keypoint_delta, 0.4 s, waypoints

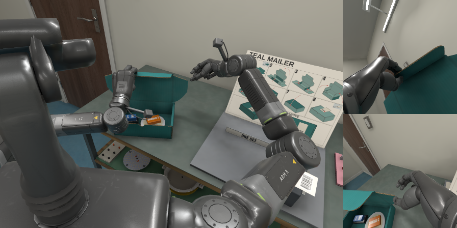R 103 418 738, -73 66 15, 21 0 98, 28, tips 15 25 124, 24 68 126, 6 68 125, -10 40 66, -21 39 60. L -137 406 708, 7 29 96, -2 96 -29, 0, tips 15 -46 121, 23 -59 124, 7 -58 128, -11 -42 56, -22 -41 51. Base. Camera 1441, 2 65 76, 100 -3 0

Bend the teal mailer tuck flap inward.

R500500501501501504499501495t500500500i500500500m500500500r500500500l500500499 L500500501500501499500501499t503481490i499511495m498521489r500500500l500500500 B500500500
